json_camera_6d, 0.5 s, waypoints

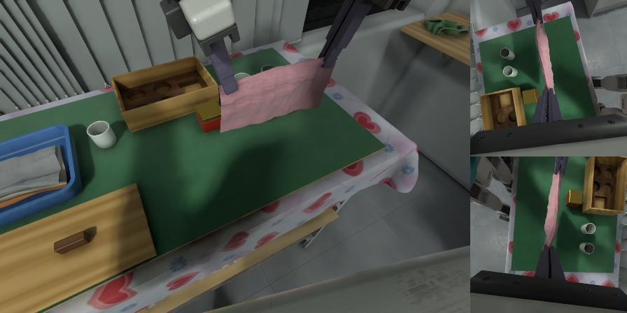R 182 -194 462, -21 59 78, -38 -78 49, 2. L -12 -129 412, 23 43 87, 38 79 -49, 2. Base. Head -12 53. Camera 457, 0 -60 -80
{"right": {"position": [0.182, -0.194, 0.462], "rotation": [-0.900, 0.191, -0.391, -0.381, -0.783, 0.493], "gripper": 0.002}, "left": {"position": [-0.012, -0.129, 0.412], "rotation": [0.895, -0.445, -0.016, 0.382, 0.786, -0.485], "gripper": 0.002}, "base": [0.000, 0.000, 0.000], "head": [-0.217, 0.930]}

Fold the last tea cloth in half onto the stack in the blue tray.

{"right": {"position": [0.116, -0.176, 0.445], "rotation": [-0.900, 0.188, -0.394, -0.379, -0.784, 0.491], "gripper": 0.002}, "left": {"position": [-0.080, -0.116, 0.400], "rotation": [0.897, -0.441, -0.012, 0.380, 0.785, -0.489], "gripper": 0.003}, "base": [0.000, 0.000, 0.000], "head": [-0.214, 0.928]}
